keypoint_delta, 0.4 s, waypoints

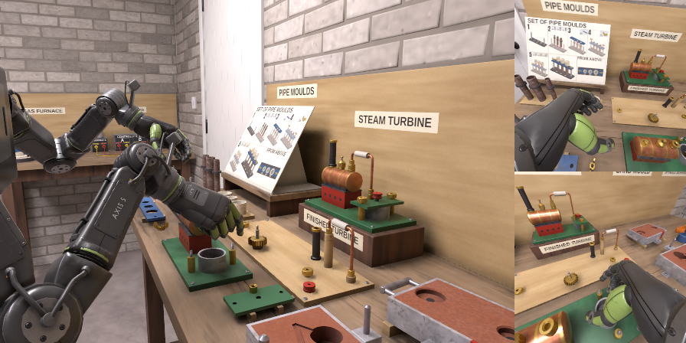R -76 257 743, 17 81 56, 95 1 -30, 45, tips 15 6 125, 15 87 126, 6 44 74, -10 41 66, -21 39 58. L -222 138 1004, 45 77 -46, -71 0 -71, 62, tips 15 -8 124, 21 -85 125, 4 -86 126, -13 -86 122, -28 -88 109. Camera 1196, 0 18 98, 100 1 0

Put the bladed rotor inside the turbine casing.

R565476559504496497457495525t500518500i500478500m500500500r500500501l500500501 L500500501500500499501500498t500500500i500500500m500499500r500499500l500501500
